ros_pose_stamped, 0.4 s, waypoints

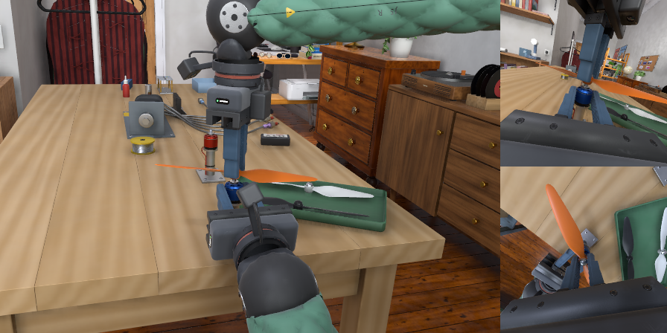R 930 83 114, 0 0 -100, 72 -69 0, 16. L 928 84 74, 97 -18 17, -18 -98 0, 28. Camera 349 353 341, 84 -43 -33, -44 -90 4
right_pose: {position: {x: 0.9304, y: 0.0832, z: 0.1140}, orientation: {x: -0.921, y: -0.391, z: 0.000, w: 0.001}}
right_gripper: {position: 0.0156}
left_pose: {position: {x: 0.9278, y: 0.0837, z: 0.0744}, orientation: {x: 0.643, y: -0.056, z: 0.761, w: 0.070}}
left_gripper: {position: 0.0277}

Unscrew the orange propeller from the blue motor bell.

right_pose: {position: {x: 0.9297, y: 0.0834, z: 0.1154}, orientation: {x: -0.920, y: -0.391, z: 0.000, w: 0.001}}
right_gripper: {position: 0.0286}
left_pose: {position: {x: 0.9281, y: 0.0844, z: 0.0747}, orientation: {x: 0.642, y: -0.057, z: 0.761, w: 0.067}}
left_gripper: {position: 0.0000}
